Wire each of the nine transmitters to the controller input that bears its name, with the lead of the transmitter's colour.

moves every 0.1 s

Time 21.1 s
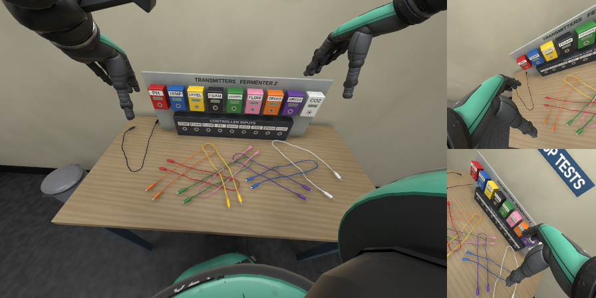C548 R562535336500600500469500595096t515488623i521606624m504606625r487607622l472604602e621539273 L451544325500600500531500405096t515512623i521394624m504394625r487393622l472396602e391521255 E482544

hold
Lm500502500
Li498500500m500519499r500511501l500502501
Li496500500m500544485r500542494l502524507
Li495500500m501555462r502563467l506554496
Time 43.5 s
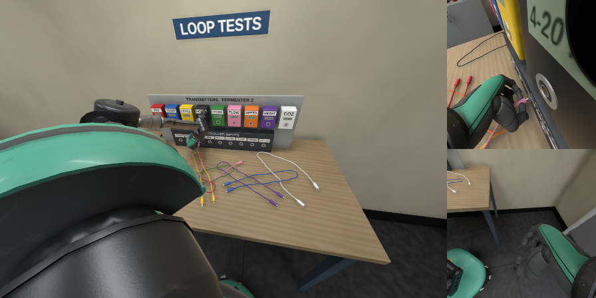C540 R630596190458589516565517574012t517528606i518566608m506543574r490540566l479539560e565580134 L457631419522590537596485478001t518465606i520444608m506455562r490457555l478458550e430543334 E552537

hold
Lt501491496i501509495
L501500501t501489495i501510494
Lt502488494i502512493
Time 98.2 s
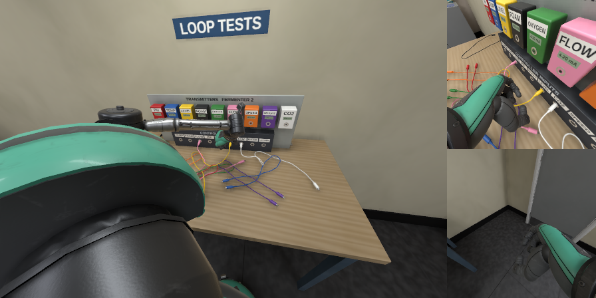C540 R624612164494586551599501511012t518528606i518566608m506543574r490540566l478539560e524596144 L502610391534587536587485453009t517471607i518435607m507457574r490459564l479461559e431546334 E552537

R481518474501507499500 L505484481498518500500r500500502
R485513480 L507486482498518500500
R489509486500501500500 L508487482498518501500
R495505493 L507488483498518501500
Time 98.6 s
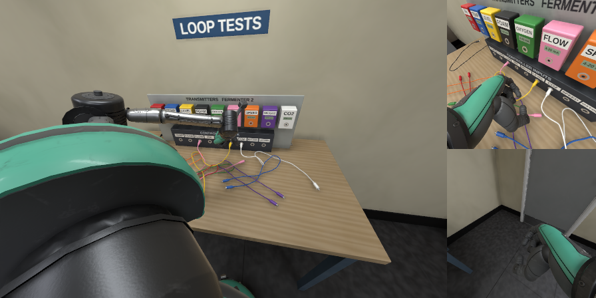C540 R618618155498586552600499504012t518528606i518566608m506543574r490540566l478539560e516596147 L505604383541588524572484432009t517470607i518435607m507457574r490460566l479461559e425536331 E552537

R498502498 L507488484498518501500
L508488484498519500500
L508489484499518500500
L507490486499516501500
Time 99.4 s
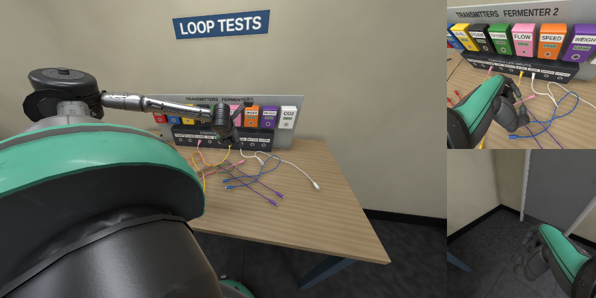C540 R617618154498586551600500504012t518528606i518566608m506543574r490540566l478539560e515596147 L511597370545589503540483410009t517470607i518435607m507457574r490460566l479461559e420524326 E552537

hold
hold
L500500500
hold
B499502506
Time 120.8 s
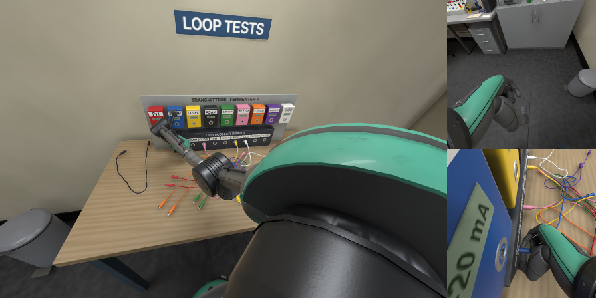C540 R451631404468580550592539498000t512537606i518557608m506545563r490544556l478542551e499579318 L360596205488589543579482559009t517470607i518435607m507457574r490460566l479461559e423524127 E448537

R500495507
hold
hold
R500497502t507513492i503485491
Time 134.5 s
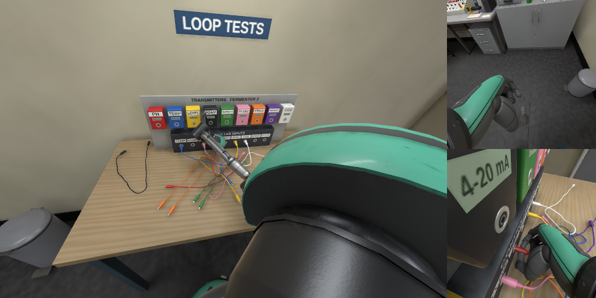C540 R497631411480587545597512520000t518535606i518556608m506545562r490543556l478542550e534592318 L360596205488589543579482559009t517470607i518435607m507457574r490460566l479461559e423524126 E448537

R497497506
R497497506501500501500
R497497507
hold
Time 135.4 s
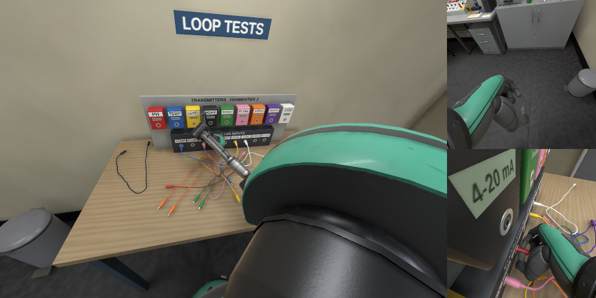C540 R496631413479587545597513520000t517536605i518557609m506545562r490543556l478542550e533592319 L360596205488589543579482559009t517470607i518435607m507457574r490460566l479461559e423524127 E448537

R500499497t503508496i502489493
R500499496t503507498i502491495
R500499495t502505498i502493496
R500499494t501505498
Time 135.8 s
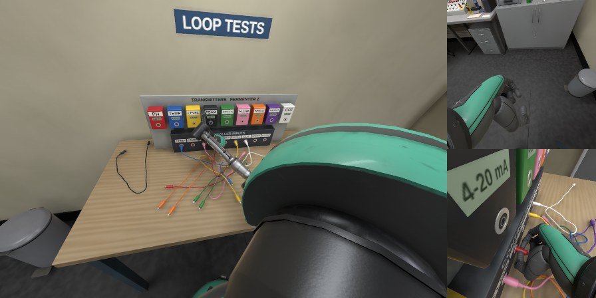C540 R497630411479586546597513520001t519535607i519557609m506545562r490543556l478542550e535592318 L360596205488589543579482559009t517470607i518435607m507457574r490460566l479461559e423524126 E448537

R500500495t500504498i501494496
hold
Rt499504498i500495497m500500501l500499501
Rt499503498r500500501
Rt499502499i501496498
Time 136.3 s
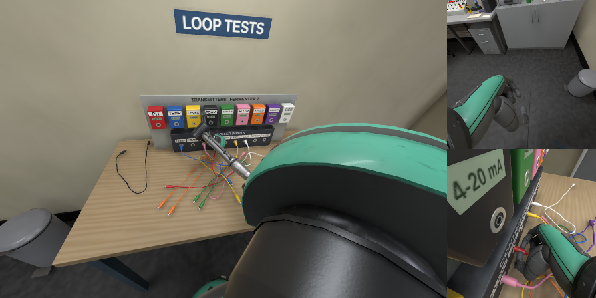C540 R497630410479586546597513520001t519535607i518557608m506545563r490543556l478541551e536592317 L360596205488589543579482559009t517470607i518435607m507457574r490460566l479461559e423524126 E448537

Rt500501499i501499499r500500499l500501500
Rt500499500i500501500m500500499r500500499l500501499
hold
Rt500497501i499502500
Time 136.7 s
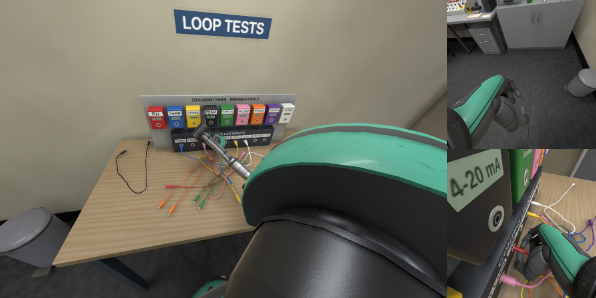C540 R497630410479586546597513520003t519534607i518558609m506545562r490543556l477542550e536592317 L360596205488589543579482559009t517470607i518435607m507457574r490460566l479461559e423524126 E448537

Rt500497500i500503500
Rt500494500i500507500m500500502r500499502l501500501
Rt499497500i499506500m500499506r500497503l501499502
Rm500499509r500498506l501499504
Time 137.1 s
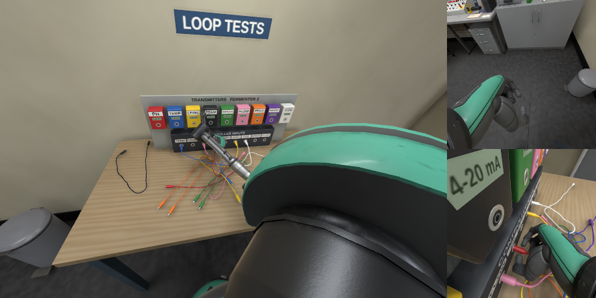C540 R497630410479586546597513520011t519529607i518565608m506544566r490541558l478542552e536593317 L360596205488589543579482559009t517470607i518435607m507457574r490460566l479461559e423524126 E448537

Rt498500500i499500500m500499507r500499504l501498506
R501498499i500499499m500500505r500500503l500499503
R502492495m500500503r500500502l500500502
R504486490r500500502l500500502
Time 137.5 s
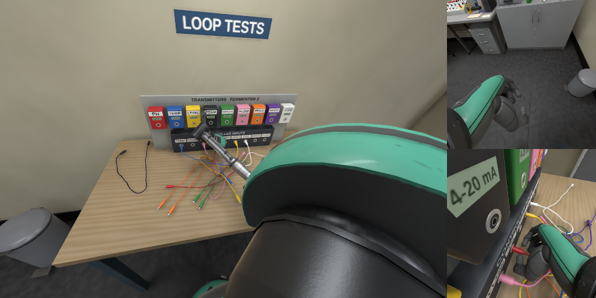C540 R497629409479586546597513520010t517529607i518564608m506543573r490540562l478540556e537593317 L360596205488589543579482559009t517470607i518435607m507457574r490460566l479461559e423524126 E448537

R504482488r500500502
R504482487m500500501r500500502
R504483487r500500502l500500501
R504484488t500498500i500503500r500500502
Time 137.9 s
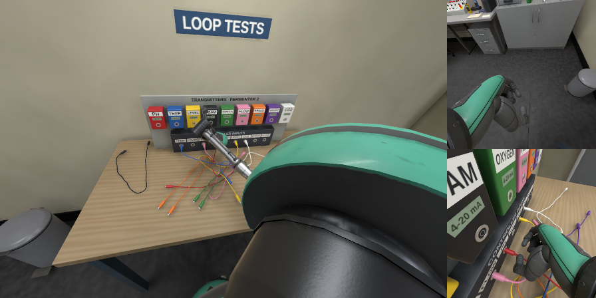C540 R499621403479586546597513520010t517529607i518564608m506543574r490540565l478540558e540594315 L360596205488589543579482559009t517470607i518435607m507457574r490460566l479461559e423524126 E448537

R503490493t499492500i499509500
R501496498t497488501i498513500l501499501
Rt497486507i497516508
R500500500t498488508i499511508
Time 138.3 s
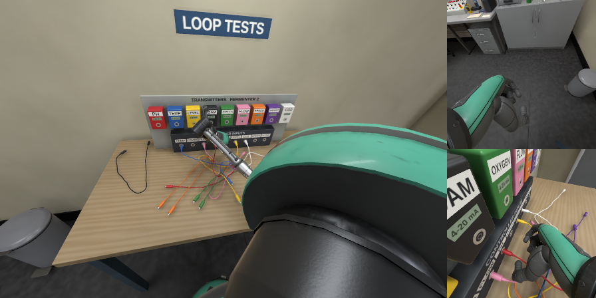C540 R500619402479586546597513520032t515515611i515581613m506543574r490540566l479539559e541594315 L360596205488589543579482559009t517470607i518435607m507457574r490460566l479461559e423524126 E448537

hold
Rt499496503i500502502
hold
R500498500t501500500
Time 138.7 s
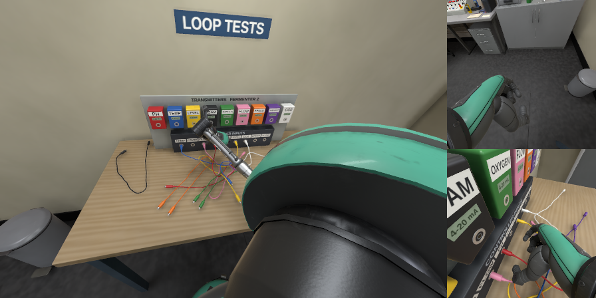C540 R500619402479586546597513520040t514509616i515585616m506543574r490540566l479539559e541594315 L360596205488589543579482559009t517470607i518435607m507457574r490460566l479461559e423524126 E448537

R500490500
R500481500
R500476500
R501477500
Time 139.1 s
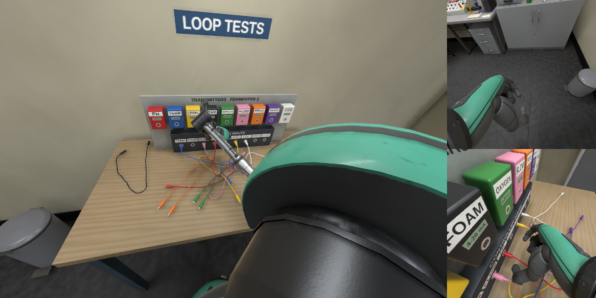C540 R500612402479586546597513520040t515510615i515585616m506543574r490540566l479539559e541593316 L360596205488589543579482559009t517470607i518435607m507457574r490460566l479461559e423524126 E448537

R501486500
R500494500
hold
R500500500
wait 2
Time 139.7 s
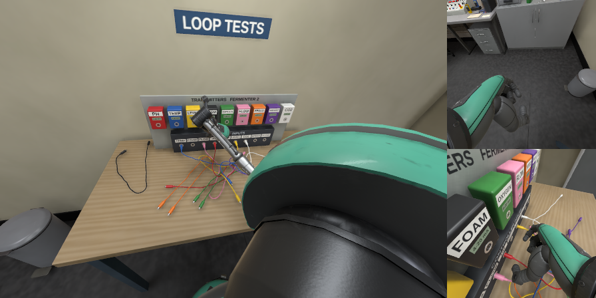C540 R500609402479586546597513520040t515510615i515585616m506543574r490540566l479539559e540592317 L360596205488589543579482559009t517470607i518435607m507457574r490460566l479461559e423524126 E448537

hold
R500501500
hold
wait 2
R505492493t501506492i501494492e508499500
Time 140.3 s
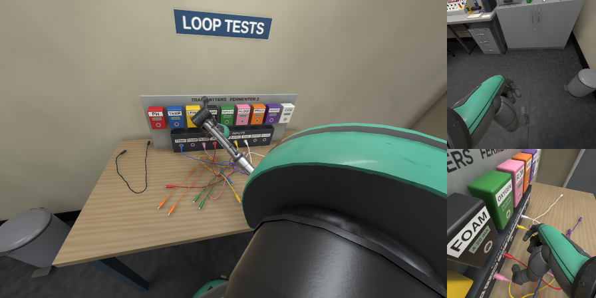C540 R500610402479586546597513520040t515510615i515585616m506543574r490540566l479539559e540592317 L360596205488589543579482559009t517470607i518435607m507457574r490460566l479461559e423524126 E448537

R509485486500499500500t501511491i501489491
R513483484500493499500t501511493i501489493
R515487485500486499500t501509498i501490498
R515491488501482499500t501508500i501495500
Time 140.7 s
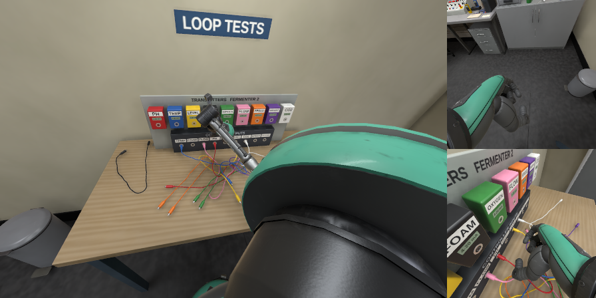C540 R504604397477587544596512526023t516521607i516573608m506543574r490540566l479539559e549593315 L360596205488589543579482559009t517470607i518435607m507457574r490460566l479461559e423524126 E448537

R514494490501481499500t501506500i501495500
R513496491500481499500t499496499i500499499
R513497492500480499500t500497499i501496499m500500497r500500497l500500498
R513498492500480499500t501500500i500498500m499500500r501500500l500500501e530497483
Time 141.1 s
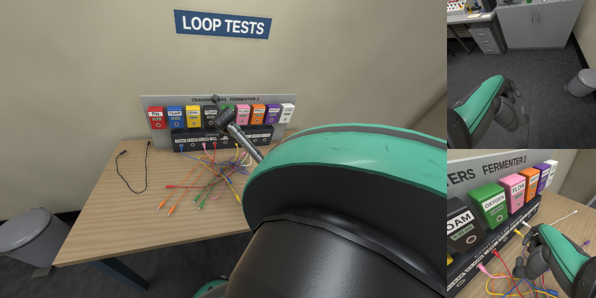C540 R510602392465587536583511555017t516523606i517567607m506543573r490540565l479539559e562593308 L360596205488589543579482559009t517470607i518435607m507457574r490460566l479461559e423524126 E448537

R513498493501481500500t501503500m500500501r500500501l500500501e528496482
R513498493501481500500t500504500
R513499494501481500500t499501499i500498499m500501500r499500500l500500499
R513500494501481499500t500501500i500500501m500501500l501500500
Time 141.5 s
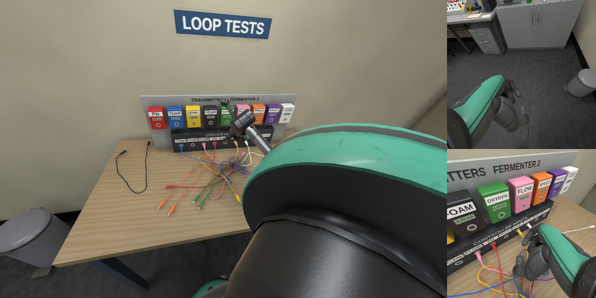C540 R515601389456586525564511576013t517527606i517566607m506543574r490540566l479539560e572592300 L360596205488589543579482559009t517470607i518435607m507457574r490460566l479461559e423524126 E448537

R513500494501481499500t500501500i500499500
R513500494500481500500i500501500m500500501
R512501495500481500500
R512501495501481500500
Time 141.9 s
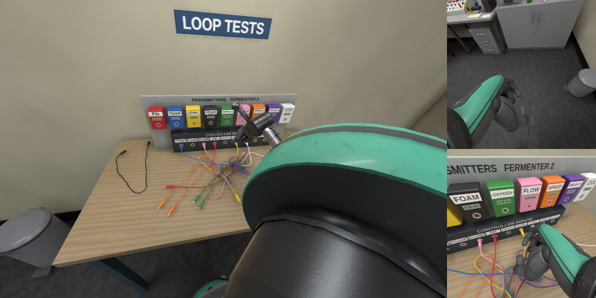C540 R520601386451586513541510591012t517528606i518566607m506544574r490540566l479539560e579591293 L360596205488589543579482559009t517470607i518435607m507457574r490460566l479461559e423524126 E448537

R513502495501481500500
R513502495501481500500e514491491
R512502495501481500500
R513502496501481500500
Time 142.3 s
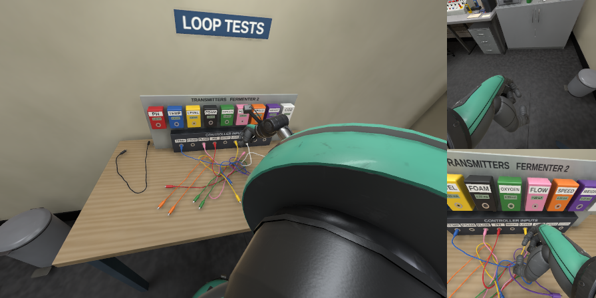C540 R525602384449586502518509598012t517528606i518566607m506544575r490540566l479539560e585587289 L360596205488589543579482559009t517470607i518435607m507457574r490460566l479461559e423524126 E448537

R513502496500480500500
R512502496500480500500
R512502495501481500500
R512502495501481500500
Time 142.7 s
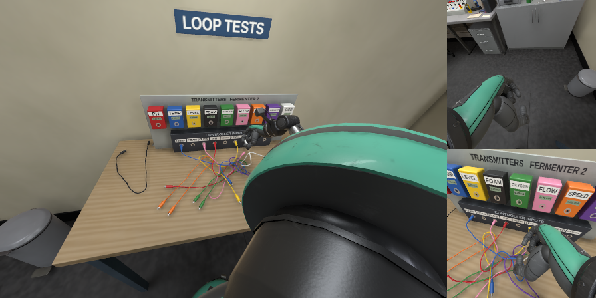C540 R531603381451586486486508599012t517528606i518566607m506544575r490540566l479539560e587585288 L360596205488589543579482559009t517470607i518435607m507457574r490460566l479461559e423524126 E448537

R512503496501481500500
R512503496501481500500
R512503496500481500500
R512503496500480500500
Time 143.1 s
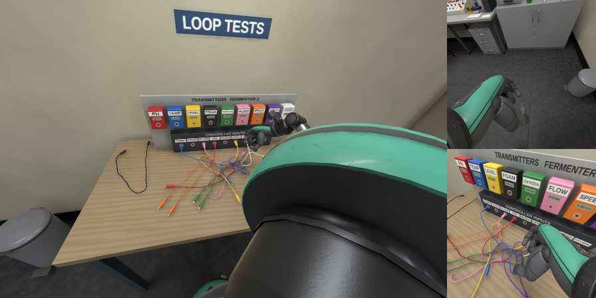C540 R536604379456586474460507591012t517528606i518566607m506544575r490540566l479539560e588583291 L360596205488589543579482559009t517470607i518435607m507457574r490460566l479461559e423524126 E448537

R512503496501480500500
R512503496501481500500
R512503496500481500500
R512504495500481500500
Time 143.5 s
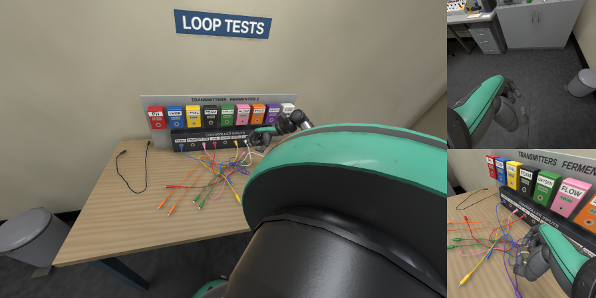C540 R541605377464586464436506576012t517528606i518566607m506544575r490540566l479539560e588580297 L360596205488589543579482559009t517470607i518435607m507457574r490460566l479461559e423524126 E448537

R512504496500481500500
R512504496500480500500
R512504496500480500500
R512504495500481500500
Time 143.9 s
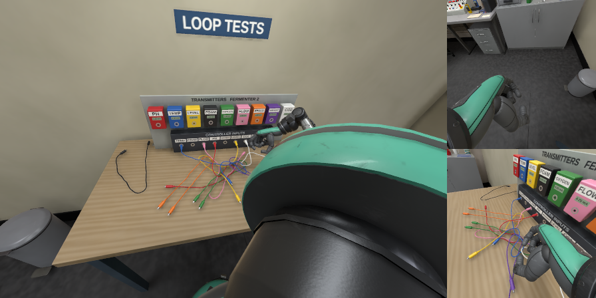C540 R547607374475586455417505555012t517528606i518566607m506544575r490540566l479539560e588576303 L360596205488589543579482559009t517470607i518435607m507457574r490460566l479461559e423524126 E448537

R511504495500481500500
R511504495500481501500
R512504496500481501500
R512504496500481500500e499484515
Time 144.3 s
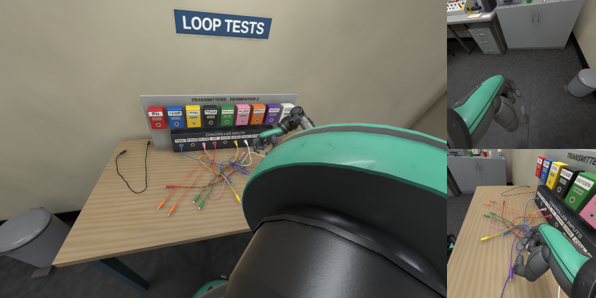C540 R551609372486586450406504534012t517528606i518566607m506544575r490540566l479539560e586572310 L360596205488589543579482559009t517470607i518435607m507457574r490460566l479461559e423524126 E448537

R511504495500481500500e503477515
R511505494500481500500e504474514
R511505494500481500500e501477514
R511505495500480501500e497479516
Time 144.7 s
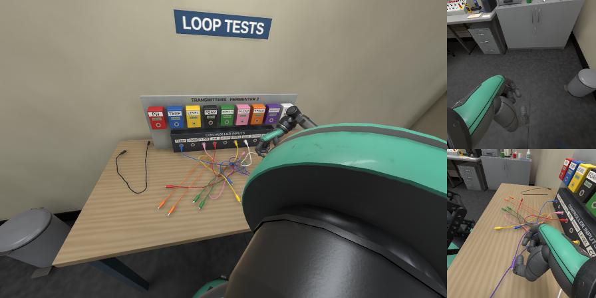C540 R557611370501586449400504503012t517528606i518566607m506544575r490540566l479539560e587562316 L360596205488589543579482559009t517470607i518435607m507457574r490460566l479461559e423524126 E448537

R511505495499480501500e495480515
R512505495499481500500e495480514
R512506494499481500500e494483512
R512506494500481501500e494488510
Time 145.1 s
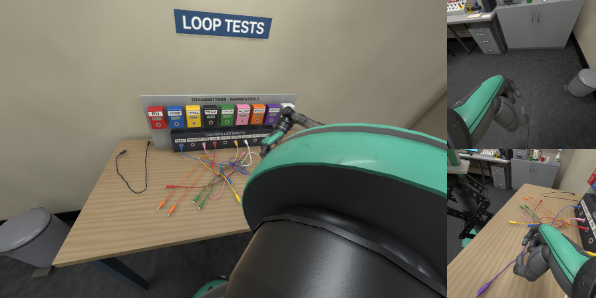C540 R563613368515585450403503475012t517528606i518566607m506544575r490540566l479539560e585554322 L360596205488589543579482559009t517470607i518435607m507457574r490460566l479461559e423524126 E448537

R512505494500481501500e494487511
R512506494499481500500e494486508
R512506494499481500500e494488508
R512507494500481500500e496493506
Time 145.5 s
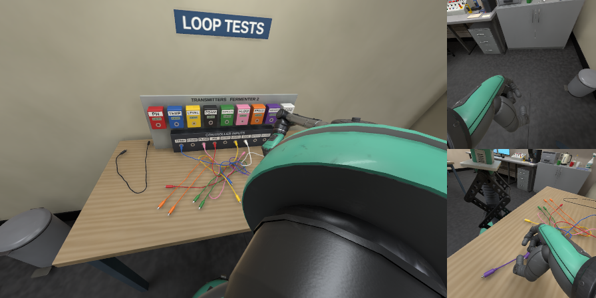C540 R568616366527585456414501449012t517528606i518566607m506544575r490540566l479539560e582549325 L360596205488589543579482559009t517470607i518435607m507457574r490460566l479461559e423524126 E448537

R512506494500481500500
R512506493499481501500
R512507493499481501500
R512508493500481500500
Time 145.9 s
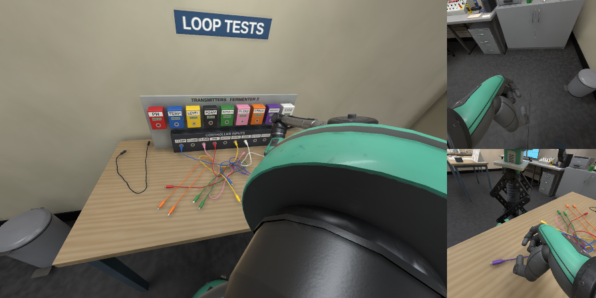C540 R574619363538585464431500427012t517528606i518566607m506544575r490540566l479539560e582548326 L360596205488589543579482559009t517470607i518435607m507457574r490460566l479461559e423524126 E448537

R513508493500481500500
R513508493499481500500
R513509493499480500500
R514510493500480500500
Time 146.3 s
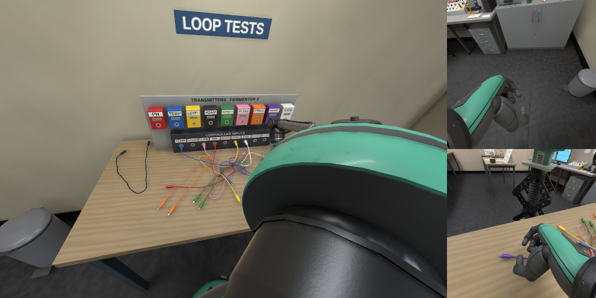C540 R580622361546585476454499411012t517528606i518566607m506544575r490540566l479539560e584549324 L360596205488589543579482559009t517470607i518435607m507457574r490460566l479461559e423524126 E448537

R515512493500482500500
R517517493500488500500e504500497
R518522493500494500500
R515522494
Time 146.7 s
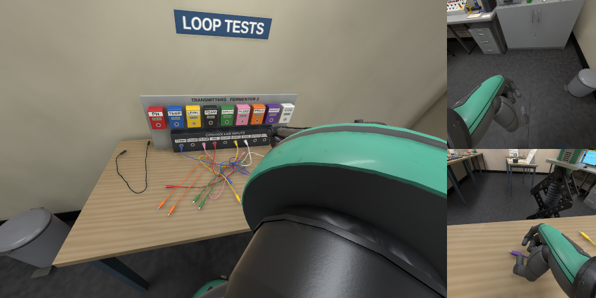C540 R587629358550585485472499404012t517528606i518566607m506544575r490540566l479539560e586550322 L360596205488589543579482559009t517470607i518435607m507457574r490460566l479461559e423524126 E448537

R508518497
R503510499
hold
hold
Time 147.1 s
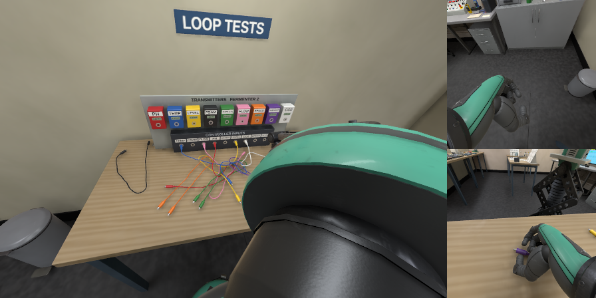C540 R589634357550585485472500404012t517528606i518566607m506544575r490540566l479539560e585550323 L360596205488589543579482559009t517470607i518435607m507457574r490460566l479461559e423524126 E448537

R500500500
hold
R500500500
R500500499t500501500i500498500
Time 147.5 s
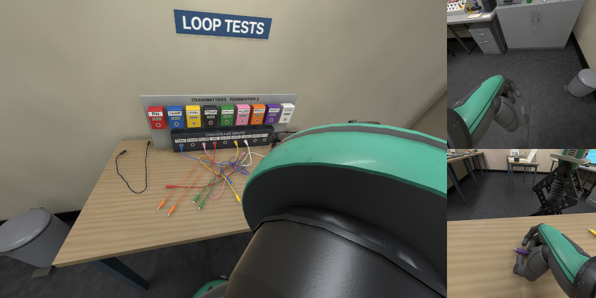C540 R589634357550585485472500404012t517528606i518566607m506544575r490540566l479539560e585550323 L360596205488589543579482559009t517470607i518435607m507457574r490460566l479461559e423524126 E448537

R500502497t500502499i500498499m500500499
R499505495t500501500i500499500m500499500
R499507495501499500500t500502499i500498499m500500499l500500499
R499509496t500500501i500500501m500500501l500499500
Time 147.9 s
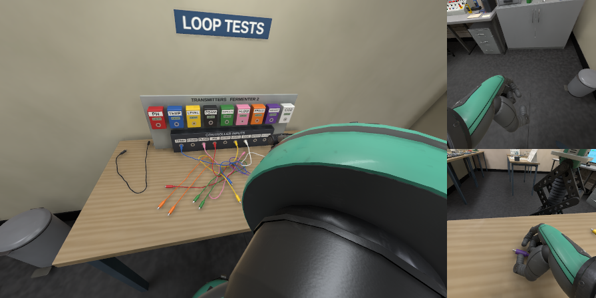C540 R589636356550585486473500404010t517529606i518565607m506543574r490540566l479539559e585551322 L360596205488589543579482559009t517470607i518435607m507457574r490460566l479461559e423524126 E448537

R499509498t500502500i500498500m500500499l500500499
R499509500t501499501i500500501m500500501l500500501
R500507500
R500504500t500499500
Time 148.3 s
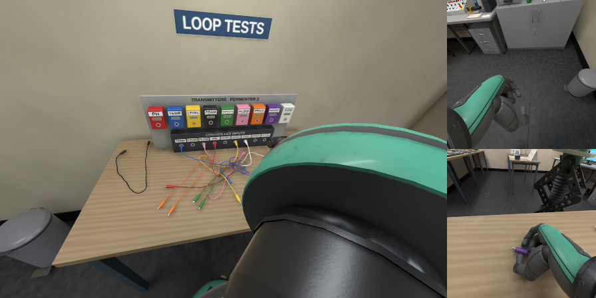C540 R589640355551585486473500404009t518529606i518564608m506543574r490540566l478539560e584552323 L360596205488589543579482559009t517470607i518435607m507457574r490460566l479461559e423524126 E448537

hold
Rl501500500
hold
Rt500505500i500495500
hold
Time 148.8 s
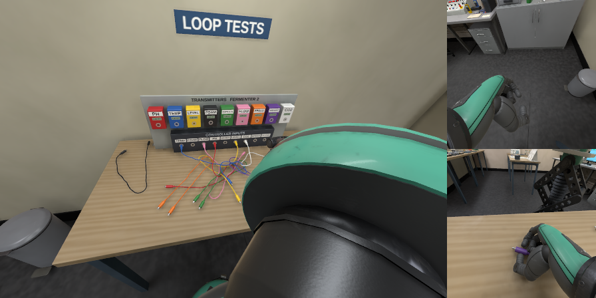C540 R589640355550585486473500404006t518532606i518562608m506543574r490540566l479539560e584552323 L360596205488589543579482559009t517470607i518435607m507457574r490460566l479461559e423524126 E448537

hold
Ri501495500
R501501500t500497500i501495500
Rt500500499i500498499
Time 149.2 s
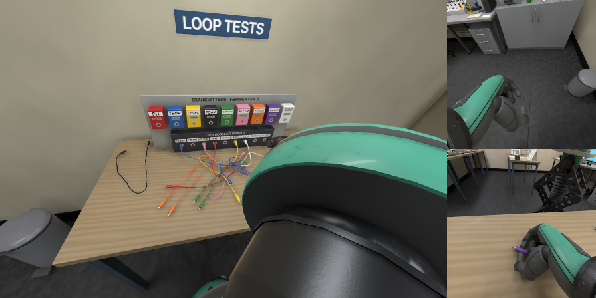C540 R589640355550585486473500404003t518532606i519557608m506543575r490540566l479539560e584552323 L360596205488589543579482559009t517470607i518435607m507457574r490460566l479461559e423524126 E448537

Rt501508496i501493496m500500497r500501498l500500498
Rt502516492i503487491r500500497
Rt502516492i503487492m500500497l501500497
Rt501513495i502488494m500500497r500500497
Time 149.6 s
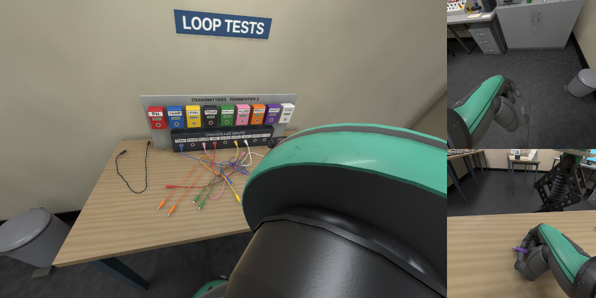C540 R589640355550585486473500404000t518535605i519556607m506543572r490540563l479539558e584553323 L360596205488589543579482559009t517470607i518435607m507457574r490460566l479461559e423524126 E448537

Rt502514493i503487492m500500497r500500497l501501497
Rt501510495i501490494m500500497
Ri499489493m500500497r500501497l500500498
Rt501509496i502491495m500500497l500500498
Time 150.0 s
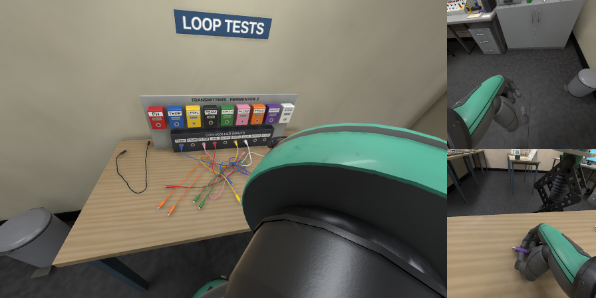C540 R589640355550585486473500404000t518535606i519557607m507544568r490540560l479540555e584553323 L360596205488589543579482559009t517470607i518435607m507457574r490460566l479461559e423524126 E448537

Rt501510495i502490494m500500497r500501497l500500498
R499495501t502513493i503487492m500500497r500501497l500501498
R497484502t502515492i503486491l500501498
R494478504500504500500t502514493i503487492m500501498r500501498e504490498
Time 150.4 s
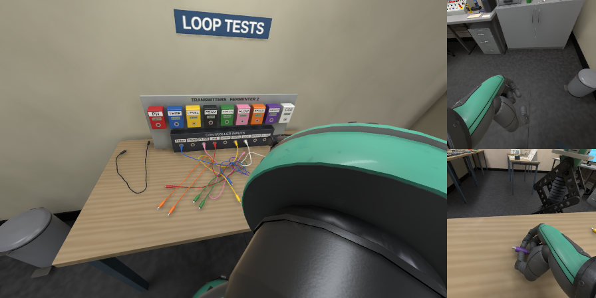C540 R588636356550585486473500404000t518535606i519557607m507544564r490542557l478541552e585551322 L360596205488589543579482559009t517470607i518435607m507457574r490460566l479461559e423524126 E448537

R492479505500511500500t501509496i502491495r500501499l500501499e501494500
R492484506501517500500t501507497i501493496m500501499l500501499e499497502
R492488507501519500500r500501499e497500503
R492490507500520500500
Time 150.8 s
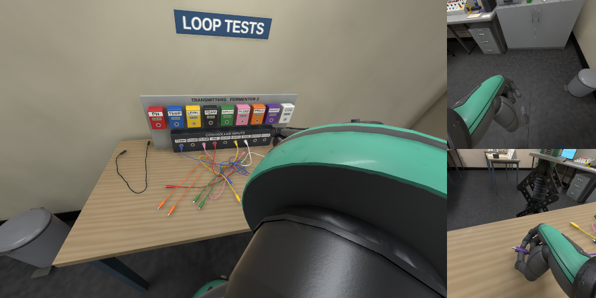C540 R585630358546586477454502411001t517535606i519557607m507545563r490542556l478542551e585550323 L360596205488589543579482559009t517470607i518435607m507457574r490460566l479461559e423524126 E448537

R492492506500520500500
R492494506501520500500
R491494506501519500500
R491494507501519500500
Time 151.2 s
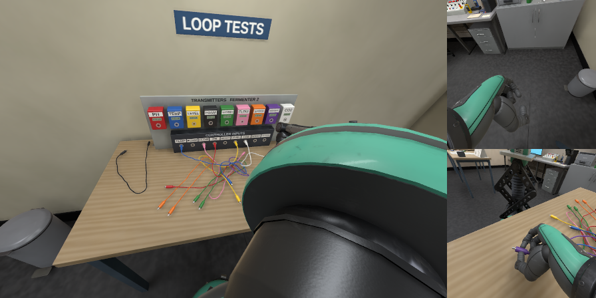C540 R580627360537586465428502431001t517535606i519557607m507545563r490543555l478542551e584551324 L360596205488589543579482559009t517470607i518435607m507457574r490460566l479461559e423524126 E448537

R492495507501519500500
R492495507501520500500
R491496506501520500500
R491496506501519500500e504501496
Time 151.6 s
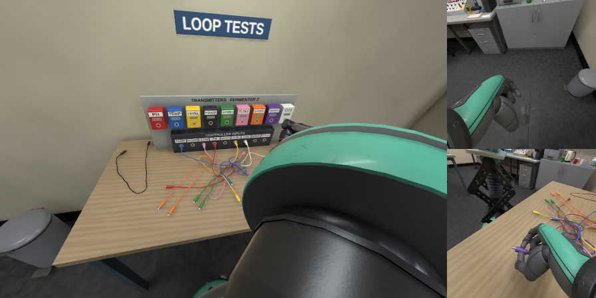C540 R576626363525587457411503454001t517535606i519557607m507545563r490543555l478542551e584553323 L360596205488589543579482559009t517470607i518435607m507457574r490460566l479461559e423524126 E448537

R492497506501519500500
R491497506501519500500
R491497506501520500500
R491497506500519500500
